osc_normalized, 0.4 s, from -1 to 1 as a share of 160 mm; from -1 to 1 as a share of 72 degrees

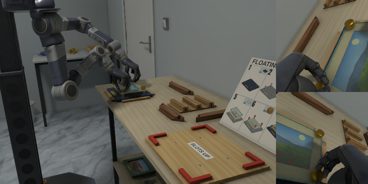R 425 -99 61, 0 0 -100, 94 -34 0, 13, tips 12 34 123, 25 65 126, 5 59 123, -10 43 56, -22 42 51. L 546 78 61, 0 -1 -100, -79 61 0, 6, tips 17 -38 122, 22 -53 122, 8 -65 125, -10 -43 56, -22 -42 51. Base. Camera 46 -1469 463, 31 91 -28, 94 -34 -5

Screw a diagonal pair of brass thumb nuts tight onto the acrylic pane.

[0.000, 0.000, 0.000, 0.000, 0.000, 0.000, 1.00, 0.000, 0.000, 0.000, -0.003, 0.007, 0.009, 0.000, 0.000, 0.000, 0.000, 0.000, 0.000, 0.000, 0.000, 0.000, 0.000, 0.000, 0.000, 0.000, 0.000, 0.000, 1.00, 0.000, 0.000, 0.000, -0.006, 0.017, -0.008, 0.000, 0.000, 0.000, 0.000, 0.000, 0.000, 0.000, 0.000, 0.000, 0.000, 0.000, 0.000]
